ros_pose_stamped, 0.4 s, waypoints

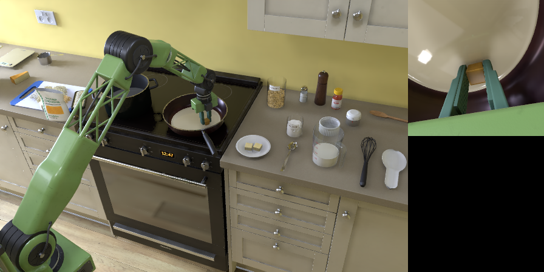R 978 -27 948, 0 0 -100, 91 -41 0, 24. Base. Camera -233 -992 2099, 61 49 -62, 59 -81 -7
pose: {position: {x: 0.9779, y: -0.0267, z: 0.9475}, orientation: {x: 0.838, y: 0.545, z: 0.001, w: 0.000}}
gripper: {position: 0.0241}
base: {forward: 0.0000, left: 0.0000, turn_left: 0.000}

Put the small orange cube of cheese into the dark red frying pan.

pose: {position: {x: 0.9780, y: -0.0264, z: 0.9381}, orientation: {x: 0.839, y: 0.545, z: 0.001, w: -0.001}}
gripper: {position: 0.0482}
base: {forward: 0.0000, left: 0.0001, turn_left: 0.000}
